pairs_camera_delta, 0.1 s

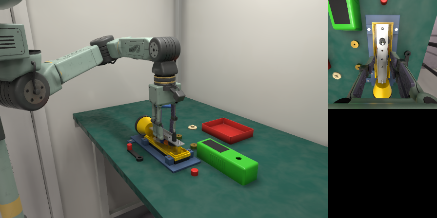R 5 66 756, 1 95 31, -84 18 -51, 39. Base. Camera 376, -2 -95 -31

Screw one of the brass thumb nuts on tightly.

position x=+3 y=-24 z=+0 rotation rx=+0.0 ry=+0.0 rz=-0.1 grip=-3 | base forward=+0 left=+0 turn_left=+0.0
